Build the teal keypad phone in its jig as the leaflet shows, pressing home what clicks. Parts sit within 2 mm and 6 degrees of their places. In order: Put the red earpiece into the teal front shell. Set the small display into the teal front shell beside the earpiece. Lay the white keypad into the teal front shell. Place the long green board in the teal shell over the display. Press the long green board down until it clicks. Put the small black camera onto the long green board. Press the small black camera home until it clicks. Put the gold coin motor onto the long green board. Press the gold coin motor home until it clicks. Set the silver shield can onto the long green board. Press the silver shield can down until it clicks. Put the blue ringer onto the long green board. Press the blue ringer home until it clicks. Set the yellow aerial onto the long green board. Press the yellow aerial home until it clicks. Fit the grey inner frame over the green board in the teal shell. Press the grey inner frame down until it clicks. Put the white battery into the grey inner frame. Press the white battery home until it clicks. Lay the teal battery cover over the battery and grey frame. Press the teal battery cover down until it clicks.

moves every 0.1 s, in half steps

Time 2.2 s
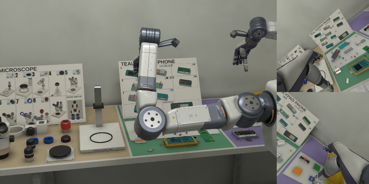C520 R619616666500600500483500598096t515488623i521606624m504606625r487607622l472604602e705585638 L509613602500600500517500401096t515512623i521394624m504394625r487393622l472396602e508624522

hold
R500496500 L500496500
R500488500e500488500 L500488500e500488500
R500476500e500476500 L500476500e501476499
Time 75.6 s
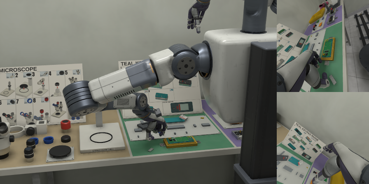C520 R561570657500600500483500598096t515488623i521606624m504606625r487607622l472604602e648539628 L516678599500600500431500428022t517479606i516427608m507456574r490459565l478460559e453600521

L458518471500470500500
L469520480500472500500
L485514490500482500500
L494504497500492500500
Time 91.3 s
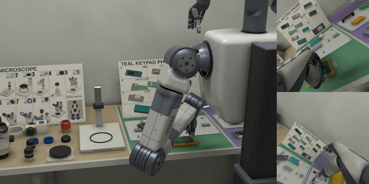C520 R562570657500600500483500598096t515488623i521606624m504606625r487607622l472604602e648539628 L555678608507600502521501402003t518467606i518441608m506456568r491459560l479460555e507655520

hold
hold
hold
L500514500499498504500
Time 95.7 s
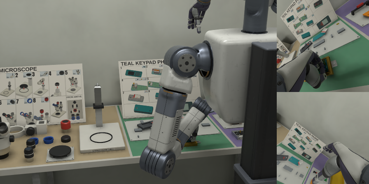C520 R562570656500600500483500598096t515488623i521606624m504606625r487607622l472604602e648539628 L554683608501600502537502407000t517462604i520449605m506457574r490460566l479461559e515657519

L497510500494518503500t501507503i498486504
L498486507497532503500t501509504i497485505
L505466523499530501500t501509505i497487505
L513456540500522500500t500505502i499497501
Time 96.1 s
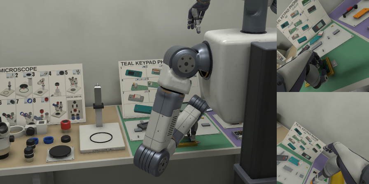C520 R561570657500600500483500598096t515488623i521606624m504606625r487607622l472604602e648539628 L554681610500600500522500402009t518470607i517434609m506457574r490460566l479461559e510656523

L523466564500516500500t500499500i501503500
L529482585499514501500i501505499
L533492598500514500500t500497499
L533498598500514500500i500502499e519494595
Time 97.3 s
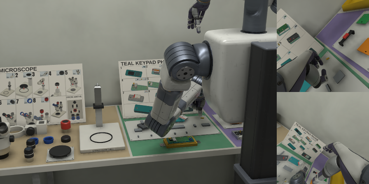C520 R561570657500600500483500598096t515488623i521606624m504606625r487607622l472604602e648539628 L574677666500600499491499400006t518468607i518438608m506457574r490460566l479461559e521646578

L520514561501512499500
L513514540501512499500
L507510519503508500500
hold
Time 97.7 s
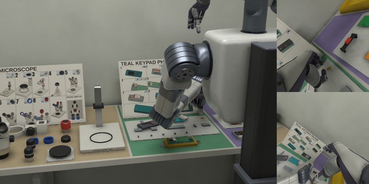C520 R561570657500600500483500598096t515488623i521606624m504606625r487607622l472604602e648539628 L577680675500600500483500401006t518468607i518438608m506457574r490460566l479461559e525642584

L500502500500502500500
hold
L500500500500500500500
hold
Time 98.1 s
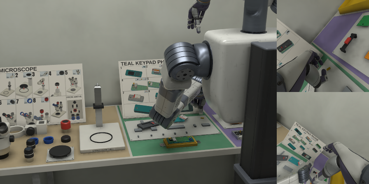C520 R561570657500600500483500598096t515488623i521606624m504606625r487607622l472604602e648539628 L577680675500600500482500402006t518468607i518438608m506457574r490460566l479461559e525642584

hold
L504516499
L509530497500498500500
L509534497
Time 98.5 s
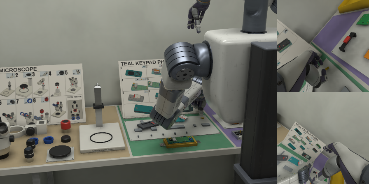C520 R561570657500600500483500598096t515488623i521606624m504606625r487607622l472604602e648539628 L578682675500600500483500402006t518468607i518438608m506457574r490460566l479461559e526642584

L504528499
L501522499
L500518500
L500510500
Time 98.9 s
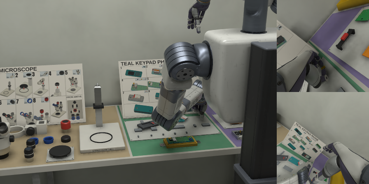C520 R561570657500600500483500598096t515488623i521606624m504606625r487607622l472604602e648539628 L579688675500600500483500401006t518468607i518438608m506457574r490460566l479461559e527643583

L500504500
hold
Lt500497498i501504498m500500499r500500499l500500499
Lt500494497i501507497m500500497r500500497l500500497
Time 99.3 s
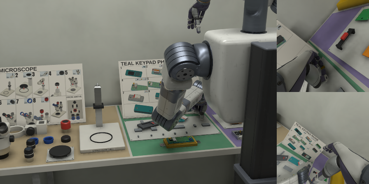C520 R561570657500600500483500598096t515488623i521606624m504606625r487607622l472604602e648539628 L579688675500600500483500401003t518466606i519440607m506457573r490460565l479461559e527643583

Lt500495498i501506498l501500497
Li500503500m500500497r500500497
Lm500500497r500500497l501499497
Lt500501501i500499501m500500497
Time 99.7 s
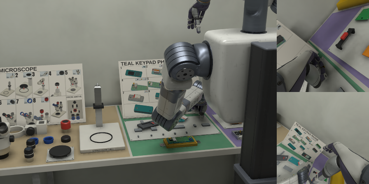C520 R561570657500600500483500598096t515488623i521606624m504606625r487607622l472604602e648539628 L579688675500600500483500401000t518463604i519444606m506457569r490460561l479460555e527643583

Li500500501m500500497r500499498
Lt500500501m500499498l500499499
Li500501501m500499500r500499499
hold
Lt500499500m500500501r500499500l500500501
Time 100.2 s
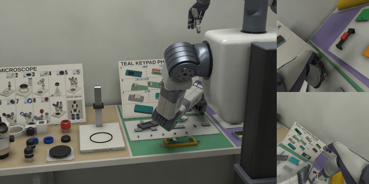C520 R561570657500600500483500598096t515488623i521606624m504606625r487607622l472604602e648539628 L579688675500600500483500401000t518463606i519444607m506456567r490459560l479459554e527643583

Li500501500
hold
Lt500499500
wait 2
L499494499
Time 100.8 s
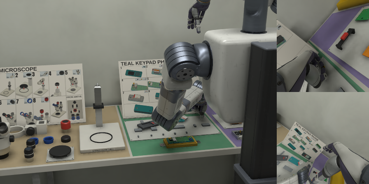C520 R561570657500600500483500598096t515488623i521606624m504606625r487607622l472604602e648539628 L579688675500600500483500401000t518463606i519444607m506456568r490459560l479459555e527643583

L499484496500502500500
L492474480500512500500t500499500
L482470459499524499500i500501500
L472472430500538497500e419508464
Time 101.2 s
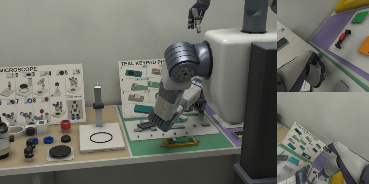C520 R562570657500600500483500598096t515488623i521606624m504606625r487607622l472604602e648539628 L577684670500600500475500403000t518462606i519444607m506456568r490459560l479459555e522644580

L464476410499550496500t500499499i500502499
L460482397497554497500t500498499
L458486393497554497500
L458488390497556497500
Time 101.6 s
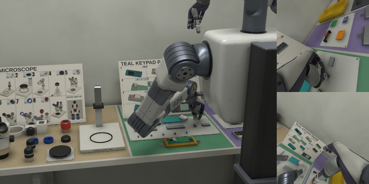C520 R561570657500600500483500598096t515488623i521606624m504606625r487607622l472604602e648539628 L569679651502600499443500418000t518463606i519444607m506456568r490459560l479459555e501644570

L457490392497556497500
L457492392496554499500
L457494392496556499500
L461496402496556499500
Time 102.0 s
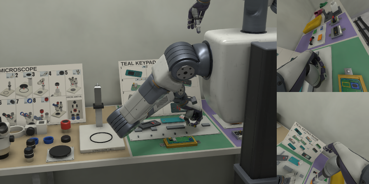C520 R561570657500600500483500598096t515488623i521606624m504606625r487607622l472604602e648539628 L560678628502600497416500446000t518463606i519444607m506456568r490459560l479459555e483638559

L465500414496554499500
L476506437496546499500
L484510460496536499500
L492506480497522500500
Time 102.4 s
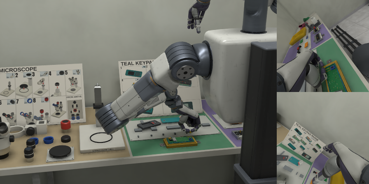C520 R561570657500600500483500598096t515488623i521606624m504606625r487607622l472604602e648539628 L555678614501600495403500476000t518463606i519444607m506456568r490459560l479459555e475633554

L496502493499508499500
hold
hold
hold
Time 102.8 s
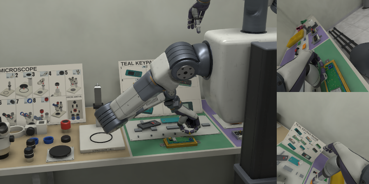C520 R561570657500600500483500598096t515488623i521606624m504606625r487607622l472604602e648539628 L554679613502600494402500479000t518463606i519444607m506456568r490459560l479459555e475632554

L500514497501500501500
L499526496504500501500
L499526496
L499516499
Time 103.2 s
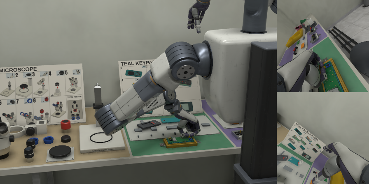C520 R561570657500600500483500598096t515488623i521606624m504606625r487607622l472604602e648539628 L554682613501600496402500479000t518463606i519444607m506456568r490459560l479459555e475633553

L500508500
hold
hold
hold
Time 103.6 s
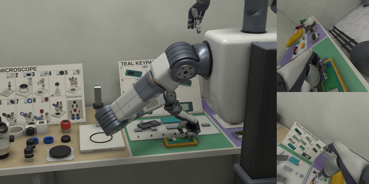C520 R561570657500600500483500598096t515488623i521606624m504606625r487607622l472604602e648539628 L554683613501600496402500479000t518462606i519444607m506456568r490459560l479459555e475633552

hold
L500500500t500499500i500501500
L500498500t500499500i500501500
Lt500502500i500498500
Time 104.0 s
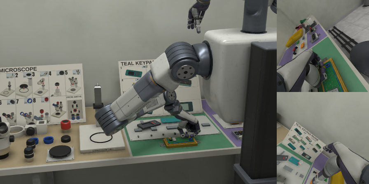C520 R561570657500600500483500598096t515488623i521606624m504606625r487607622l472604602e648539628 L554683613501600496402500479000t518462606i519444608m506456568r490459560l479459555e475633552

L500496500t500504501i500496500
L500492500t500504500
L500486500i499497500m500500502r500500502l500500502
L500484506501498501500m500500504l500501503
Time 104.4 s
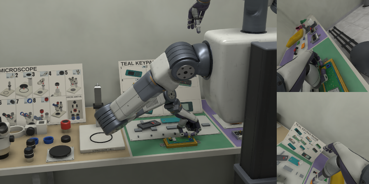C520 R561570657500600500483500598096t515488623i521606624m504606625r487607622l472604602e648539628 L554681613501600496402500479003t518466606i518440608m506456569r490459561l478459556e475633553

L500484511504498501500t500501500m500500505l500502503
L500490517504500501500m500501503r500500502l500501503
L498496518504502501500m500500502
L498500513503500500500m500500502r499500502
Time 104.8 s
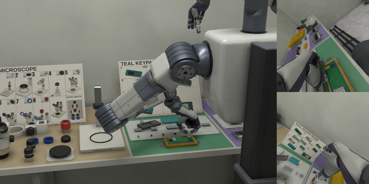C520 R561570657500600500483500598096t515488623i521606624m504606625r487607622l472604602e648539628 L554679616500600499402500479004t518467606i518439608m506457573r490459564l478461559e475632554

Lr499500502
L500500500
Lr500501501l501500500
hold
Lr500501501
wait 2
L502502493t500496500i501505500
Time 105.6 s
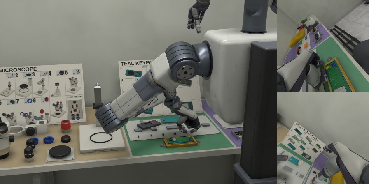C520 R561570657500600500483500598096t515488623i521606624m504606625r487607622l472604602e648539628 L554679617500600500402500478004t518467606i518439608m506457574r490460566l479461559e475632554

L503506486
L503510486
L502512490t500498500i500505500
L499516496500492500500i500505500
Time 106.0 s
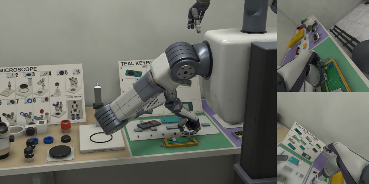C520 R561570657500600500483500598096t515488623i521606624m504606625r487607622l472604602e648539628 L554681614500600500402500479000t518463606i519444608m506457574r490460566l479461559e475633553

L496520499500484500500t500498500
L497520500501482501500
L493524498501486501500t500497500i500502500
L490530498500488500500t500497501
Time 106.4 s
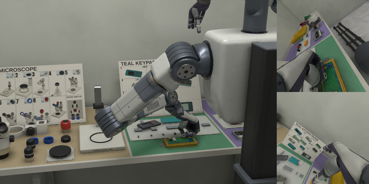C520 R562570656500600500483500598096t515488623i521606624m504606625r487607622l472604602e648539628 L555683614500600501405501468000t518461605i519448606m506457574r490460566l479461559e475634549

L490534498499490501500
L490534498
hold
Lt500504503i499497503
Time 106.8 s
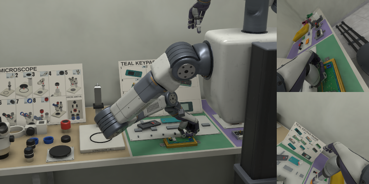C520 R562570656500600500483500598096t515488623i521606624m504606625r487607622l472604602e648539628 L554683614501600501407501464000t517459603i520448605m506457574r490460566l479461559e475634548

Lt501499501i500502501m500500499r500500499l500500499
L493530498497502503500t501496499i501505499m500500498r500500498l500500498
L497508497497516503500t500501503i499498503
L500486500499532501500t498513507i497485506m499500500r501500500l501500500
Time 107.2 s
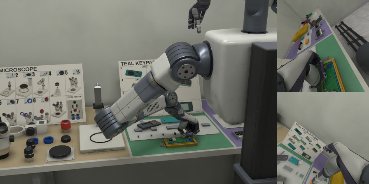C520 R562570656500600500483500598096t515488623i521606624m504606625r487607622l472604602e648539628 L554684614500600501405500467000t518459603i520448604m506456573r490460564l479461558e475634549

L491466508500534500500t497523507i496474506m500500502r500500502l500500502
L477454522503528500500t498523504i496475503
L454462539504534501500t499516501l500500501
L437478552504544501500t500507499i499495500
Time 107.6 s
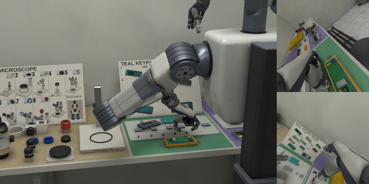C520 R561570657500600500483500598096t515488623i521606624m504606625r487607622l472604602e648539628 L551677617500600502401500487027t515481609i516423610m506457574r490460566l478461560e473629556

L424488562506550503500i500499500
L421494565506552503500
L422498564507554502500t500501500
L424500562506554500500
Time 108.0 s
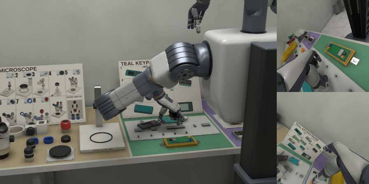C520 R561570657500600500483500598096t515488623i521606624m504606625r487607622l472604602e648539628 L533675631500600506404498527032t515486609i515420610m506457574r490460566l479461560e473624567

L425500561507552499500
L424502562507552499500
L425506561507554499500
L431510558507554499500
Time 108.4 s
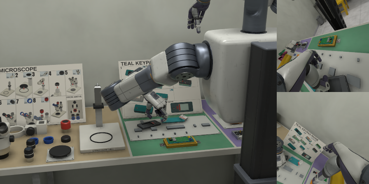C520 R561570657500600500483500598096t515488623i521606624m504606625r487607622l472604602e648539628 L518675644505599510420498560033t515486609i515420610m506457574r490460566l479461560e479619580

L445512544506546500500
L463512528506536500500
L481508512504522501500
hold
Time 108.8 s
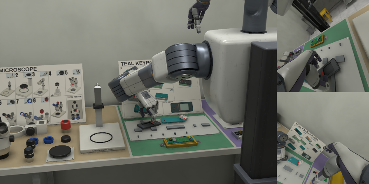C520 R561570657500600500483500598096t515488623i521606624m504606625r487607622l472604602e648539628 L510677651509599512439496579033t515486609i515420610m506457574r490460566l479461560e485615589

L499502501
hold
hold
hold
L507510504491500508500
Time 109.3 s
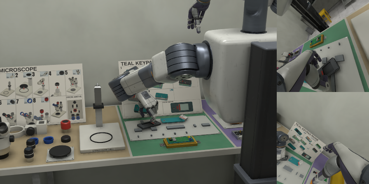C520 R561570657500600500483500598096t515488623i521606624m504606625r487607622l472604602e648539628 L510677651508599512439495579033t515486609i515420610m506457574r490460566l479461560e485615589

L511516509484498518500
L517520514480498522500
L512518513481500521500
L507522507488500514500
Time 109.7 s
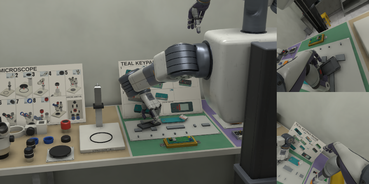C520 R561570657500600500483500598096t515488623i521606624m504606625r487607622l472604602e648539628 L512681653495600500439497579033t515486609i515420610m506457574r490460566l479461560e496613598

L500524500
L496522499
L499518499
hold
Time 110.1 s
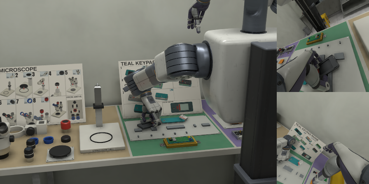C520 R561570657500600500483500598096t515488623i521606624m504606625r487607622l472604602e648539628 L511685653493600498439497579033t515486609i515420610m506457574r490460566l479461560e500614600

L501506501
hold
hold
hold
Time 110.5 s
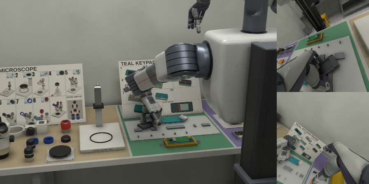C520 R561570657500600500483500598096t515488623i521606624m504606625r487607622l472604602e648539628 L512685653493600498439497579032t515486609i516421609m506457574r490460566l479461560e501614600

Lt501495497i501504499
Lt501495498
hold
Lt500500501i499500500
Lt500498500i500502499m500500498r500500498l500500499
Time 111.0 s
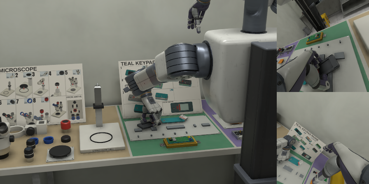C520 R561570657500600500483500598096t515488623i521606624m504606625r487607622l472604602e648539628 L512686653493600498439497579029t516484607i516423608m506457574r490460566l479461560e501614600

Lt500497500m500500497r500500497l500500497
Lt501495498i501505499m500500497
Lm500500497r500500497
Lm500500497r500500497l501499498
Lt500496499m500500497r500499498l501499498
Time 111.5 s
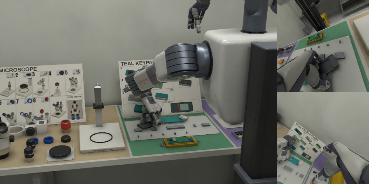C520 R561570657500600500483500598096t515488623i521606624m504606625r487607622l472604602e648539628 L512686653493600498439497579028t516482607i516423608m506456570r490460562l478460556e500614600

Lm500500497r500499498
L499500499l500500499
L499492499
L501484496500498500500
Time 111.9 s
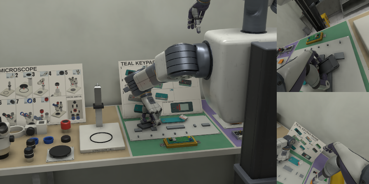C520 R561570657500600500483500598096t515488623i521606624m504606625r487607622l472604602e648539628 L511685653493600498439497579028t516482607i516423608m506456567r490459560l478460555e500614600

L510478490501488499500
L519476479501476499500t500495499i501506499m500499499r500499499l500499499
L520478469501460499500t500494499i501507498m500499498r500499498l500499498
L523484464501446499500
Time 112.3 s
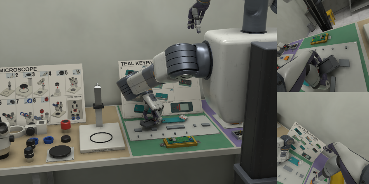C520 R561570657500600500483500598096t515488623i521606624m504606625r487607622l472604602e648539628 L514681650493600498430497572028t516482607i516423608m506456567r490459560l478459554e491617592

L525490462500436497500t500493498i501508497m500500497r500499498l500499498e436524431
L526492464500432497500e441522424
L526492464500432497500
L528494462501430499500i501508498r500499498l501500499
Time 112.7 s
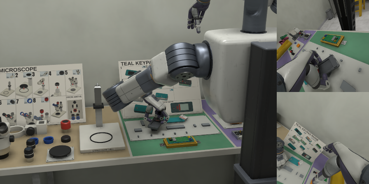C520 R561570657500600500483500598096t515488623i521606624m504606625r487607622l472604602e648539628 L520679641496600496404497528028t517482607i516423608m506456563r490458557l478458552e479622577

L526494464503430497500
L525496462503430497500
L526496461501430499500
L528496462501430499500
